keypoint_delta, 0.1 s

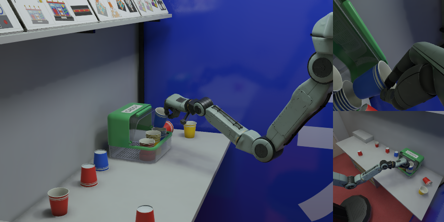R 16 557 2002, -24 71 67, -66 -62 42, 0, tips 19 48 148, 23 63 150, 8 54 76, -13 52 68. Base. Camera 742, 0 26 97, 100 -1 0

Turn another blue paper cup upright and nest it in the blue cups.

R510500509489508486483502490t501508497i501492497m500499500r500499500
